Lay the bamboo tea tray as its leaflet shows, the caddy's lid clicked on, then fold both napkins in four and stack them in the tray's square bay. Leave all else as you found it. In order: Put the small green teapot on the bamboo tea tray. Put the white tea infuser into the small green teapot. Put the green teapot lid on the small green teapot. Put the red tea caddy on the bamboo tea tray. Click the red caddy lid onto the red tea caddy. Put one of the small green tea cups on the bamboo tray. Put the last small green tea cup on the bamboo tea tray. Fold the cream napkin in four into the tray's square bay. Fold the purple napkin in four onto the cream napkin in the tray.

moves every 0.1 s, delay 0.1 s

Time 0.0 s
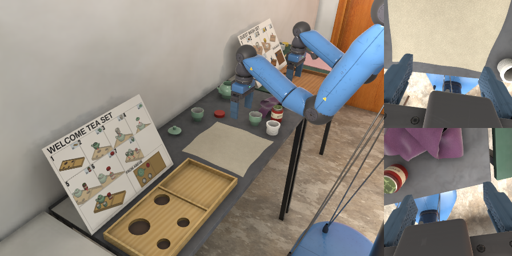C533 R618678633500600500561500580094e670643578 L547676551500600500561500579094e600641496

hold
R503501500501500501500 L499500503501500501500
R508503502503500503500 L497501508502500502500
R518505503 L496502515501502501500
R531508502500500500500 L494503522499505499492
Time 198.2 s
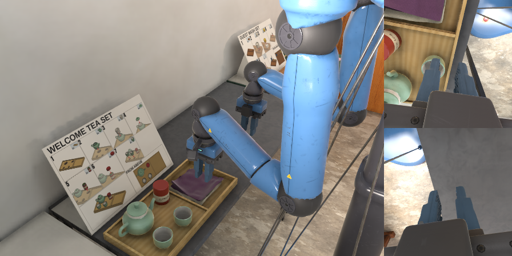C533 R550678518499600500417499556024e623640493 L508677456500600501583501444024e559640398

hold
hold
hold
hold
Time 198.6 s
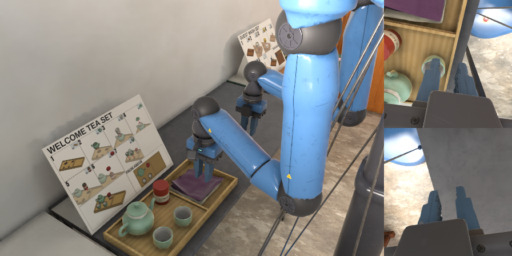C533 R550678518499600500417499556024e623640493 L508678456500600501583501444024e559640398

hold
hold
hold
hold
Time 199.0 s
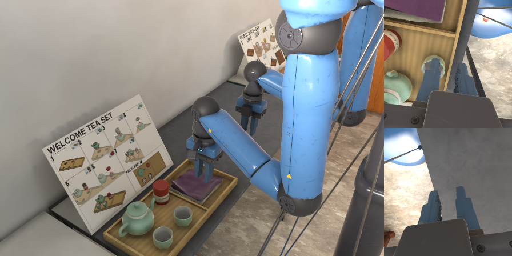C533 R550678518499600500417499556024e623640493 L508678456499600501583501444024e559640398

done
